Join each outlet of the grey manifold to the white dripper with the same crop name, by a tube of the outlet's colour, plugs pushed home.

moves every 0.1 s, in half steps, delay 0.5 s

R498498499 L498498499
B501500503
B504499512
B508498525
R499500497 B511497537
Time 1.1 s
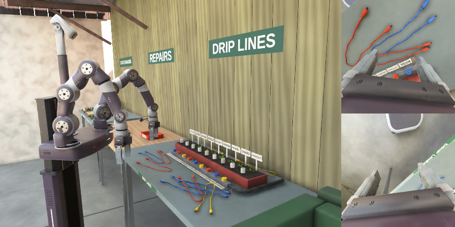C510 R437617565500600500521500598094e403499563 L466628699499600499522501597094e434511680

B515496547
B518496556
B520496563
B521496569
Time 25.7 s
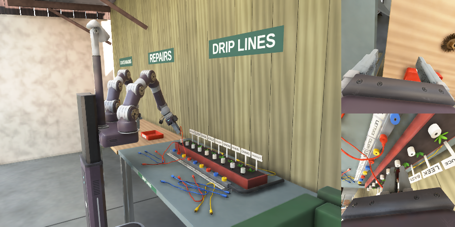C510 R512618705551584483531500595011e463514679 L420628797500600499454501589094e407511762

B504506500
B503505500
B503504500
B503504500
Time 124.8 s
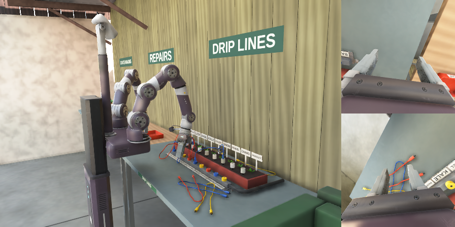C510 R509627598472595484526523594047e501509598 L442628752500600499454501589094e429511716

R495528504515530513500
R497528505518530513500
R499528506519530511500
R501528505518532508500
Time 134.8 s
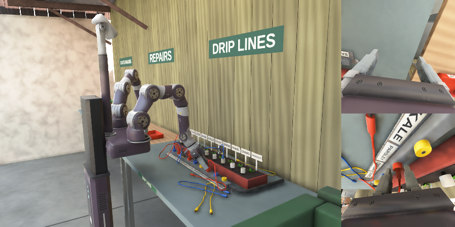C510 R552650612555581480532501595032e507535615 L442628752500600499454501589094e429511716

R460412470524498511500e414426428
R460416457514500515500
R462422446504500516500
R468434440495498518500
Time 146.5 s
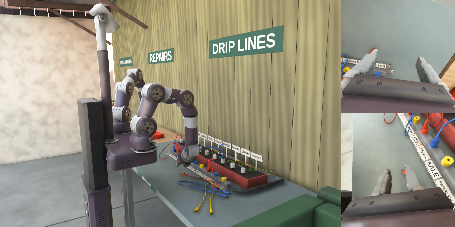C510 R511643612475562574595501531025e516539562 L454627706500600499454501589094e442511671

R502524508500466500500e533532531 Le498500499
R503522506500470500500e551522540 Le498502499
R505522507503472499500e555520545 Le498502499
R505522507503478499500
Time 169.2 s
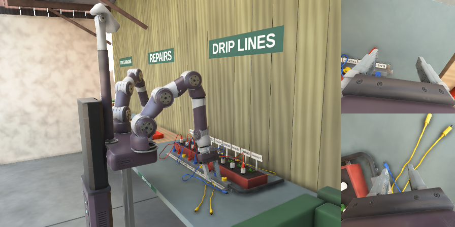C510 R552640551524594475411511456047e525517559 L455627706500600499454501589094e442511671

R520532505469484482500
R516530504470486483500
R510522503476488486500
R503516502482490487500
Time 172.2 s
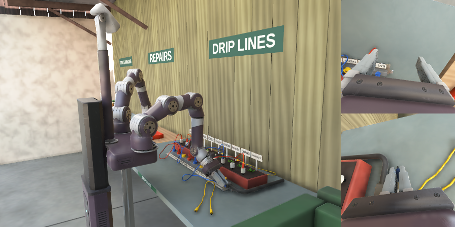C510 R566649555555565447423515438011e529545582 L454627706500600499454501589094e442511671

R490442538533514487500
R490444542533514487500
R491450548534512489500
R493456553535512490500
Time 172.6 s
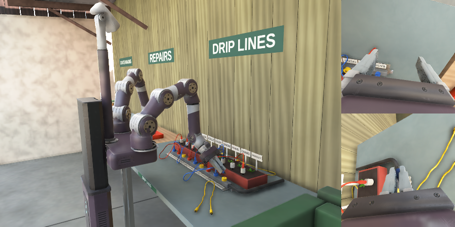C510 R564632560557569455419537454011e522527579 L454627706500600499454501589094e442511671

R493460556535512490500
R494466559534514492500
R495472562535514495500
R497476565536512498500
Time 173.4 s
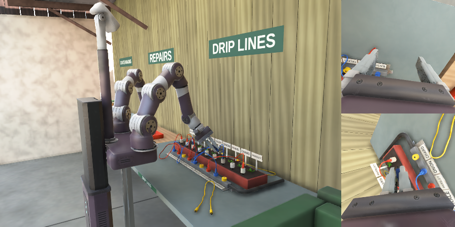C510 R560612583562576480423563499011e504506574 L454628706500600499454501589094e442511671

R503504566533516503500
R504510565535518504500
R505516563534518505500
R507520560531518506500
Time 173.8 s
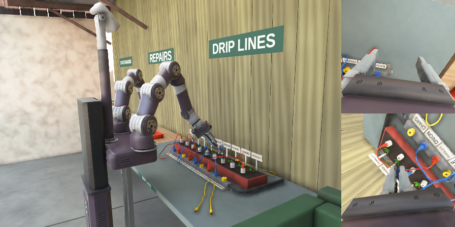C510 R559609598562578494425562524011e500504575 L454628706500600499454501589094e442511671

R508524555531520506500
R508530551533520507500
R508536546533520507500
R509540540530520508500
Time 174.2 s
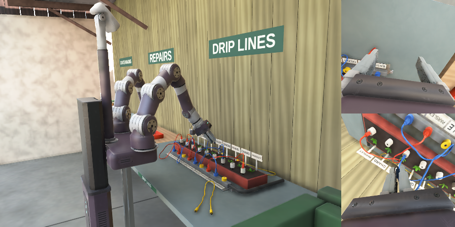C510 R560611614560580506429550549011e501507579 L454628706500600499454501589094e442511671

R509544533529522510500
R507550527529522510500e518546517
R505552519526522510500e517546514 Le502502501
R503544511523520508500e512542507 Le503500502
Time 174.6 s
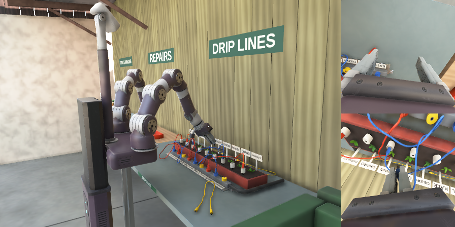C510 R562617626557581515436532570011e504514584 L454628707500600499454501589094e442511671

R502534504518514505500
R501518498510506503500
hold
hold
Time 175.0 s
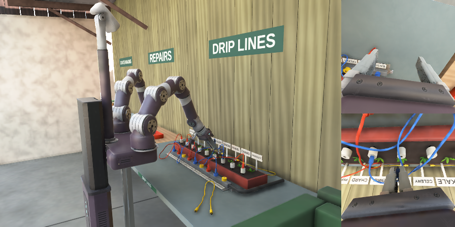C510 R564627634555581523448511585011e507524588 L454628706500600499454501589094e442511671

hold
R497498498
R494500499503500499500
hold
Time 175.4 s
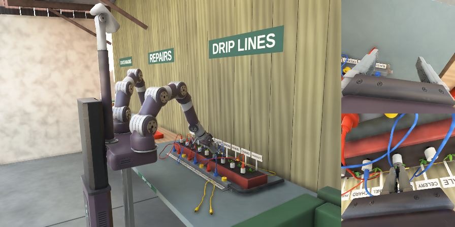C510 R565634636553580526456500590011e509531589 L454627706500600499454501589094e442511671

R498500496
R498502496
R499506497
R499512497
R499514495499500502500
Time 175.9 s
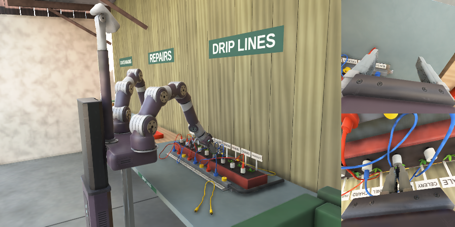C510 R564634636554580527456500590011e508531589 L454628707500600499454501589094e442511671

hold
hold
hold
hold
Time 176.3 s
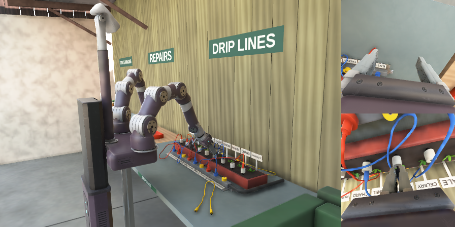C510 R564635636554580527455499590011e508532589 L454628706500600499454501589094e442511671

R499516495498500503500
R497524494
R497528494497500505500
R497532494
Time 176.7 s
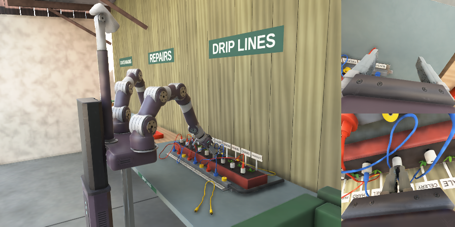C510 R564635636554580527456499590011e509533589 L454628706500600499454501589094e442511671

R497526494
hold
hold
R498514496500500504500
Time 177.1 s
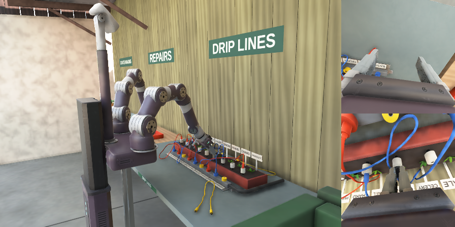C510 R564637636554580527456500590011e509533589 L454627706500600499454501589094e442511671

R498504496501500503500
R499498497
R498494499500500500500
R498498499
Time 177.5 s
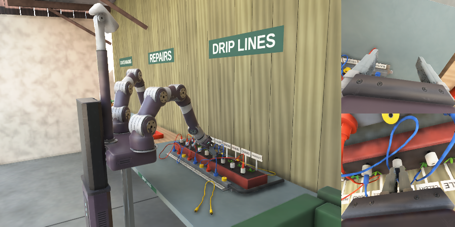C510 R564637636554580527456500590011e509534589 L454627706500600499454501589094e442511671

R499500497500498500521
hold
hold
hold
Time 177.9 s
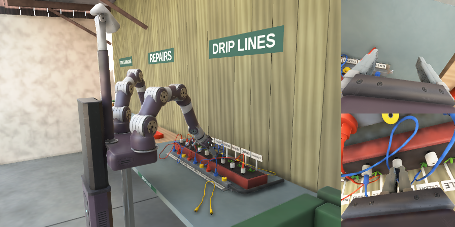C510 R564637636554580527456499590011e509534589 L455628707500600499454501589094e442511671

hold
hold
hold
hold
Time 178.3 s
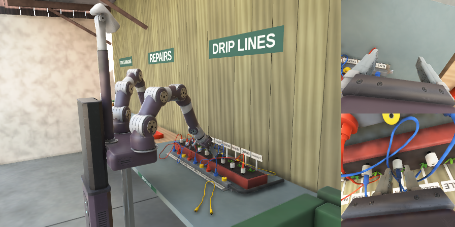C510 R564637636554580527455500589032e509534589 L454628706500600499454501589094e442511671

R492472491492494498500
R482446483482486499500
R475432472475482499500
R472428461470478499500
R467432449469478498500
R464440438468478500500
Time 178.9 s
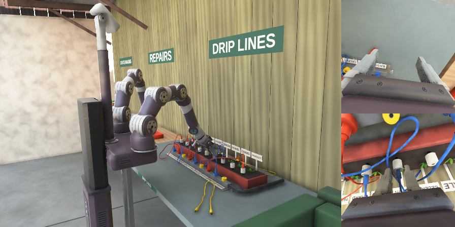C510 R564637635553580527455501589032e509534589 L454628706500600499454501589094e442511671

R461448427467480502500
R458456416466480503515
R457464406465482505500
R456472399466484508500
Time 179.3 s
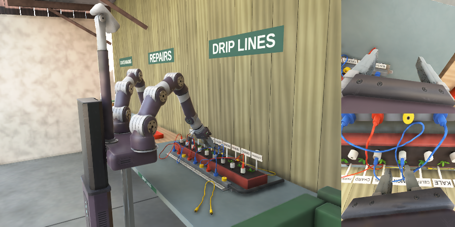C510 R558621629551584519442517580032e505519586 L454628706500600499454501589094e442511671

R455482394466484508500
R455490389465486510500
R457500386465490512500
R460508385467494513500
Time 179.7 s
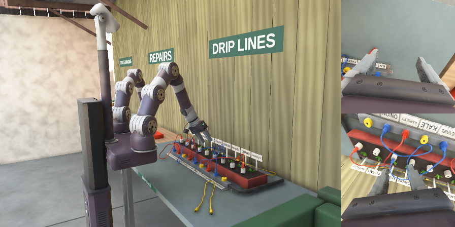C510 R550610613549587507430534563047e498505578 L454628706500600499454501589094e442511671

R464514382469498514500
R465520383470500515500
R466526386469502517500
R468534387470506520500
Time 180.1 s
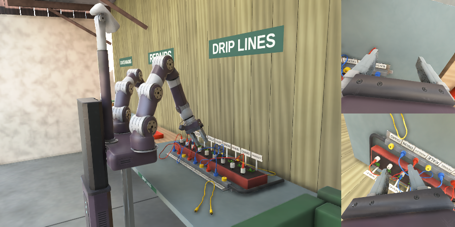C510 R541607590544589490421543544047e493497569 L454628706500600499454501589094e442511671

R471540389472510521500
R472544392473514524500
R475550398474518525500
R478554402476518526500
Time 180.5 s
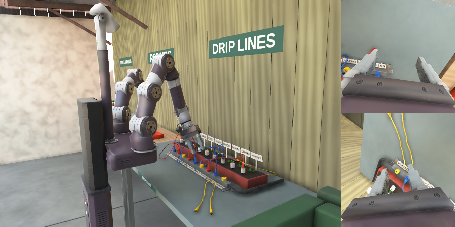C510 R533611566534589471416543533047e493496564 L454628706500600499454501589094e442511671

R482558411480518528500
R484562419481518529500
R486568428483518530500
R488572436483514530500
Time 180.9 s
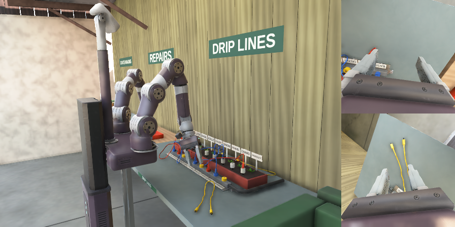C510 R528620543516585451412535532047e505502564 L454628706500600499454501589094e442511671

R493576448484510532500
R496578459486508533500
R496566475489504528500
R496550486491498520500
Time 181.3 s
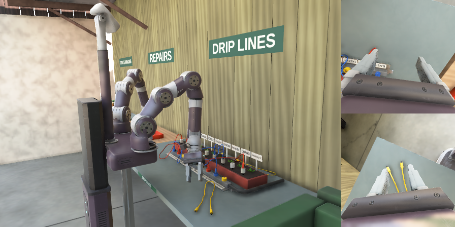C510 R524634524491578438411521540047e525517560 L455628706500600499454501589094e442511671

R497528494495498509500
hold
hold
hold
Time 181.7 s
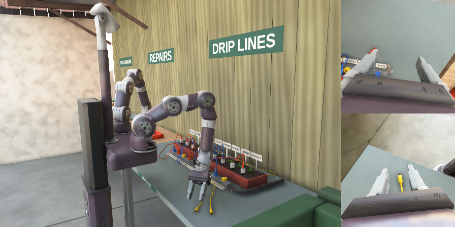C510 R524650514468565431411504545047e541541554 L455627706500600499454501589094e442511671

R500500500
hold
R502504504500500500478
R510514510500498500500
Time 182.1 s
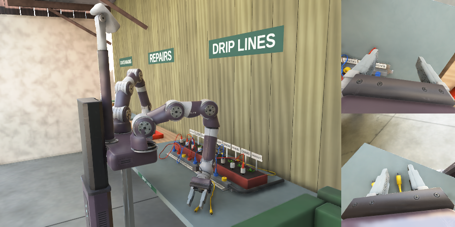C510 R523655513464561429411500545047e544552554 L454627706500600499454501589094e442511671

R511520513
R503522506
R500516500
R499508497
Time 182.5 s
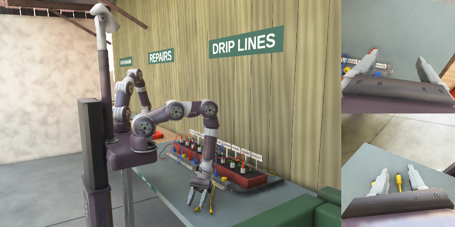C510 R524656513464561429411500545047e544552554 L455627706500600499454501589094e442511671

hold
R499506497503500499475
hold
hold
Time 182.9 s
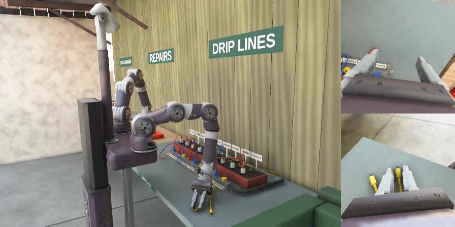C510 R525660516465560428410500544025e544556556 L455628706500600499454501589094e442511671

hold
hold
hold
R495482497510502494500
